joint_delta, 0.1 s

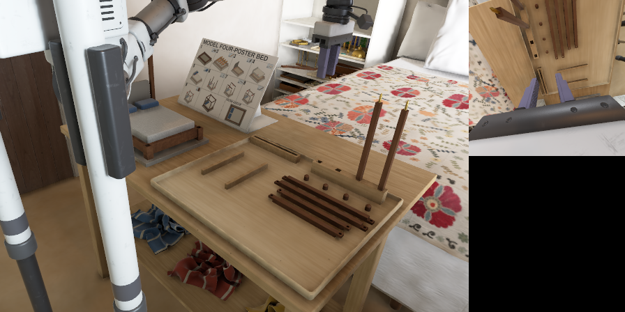R joints -12 112 86 82 69 97 33, 712 -294 334, 0 1 -100, -97 26 0, 34. Torso joints 666. Base. Camera -175 -510 571, 77 40 -49, 49 -87 5

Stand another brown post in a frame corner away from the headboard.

R616491532378519508511500
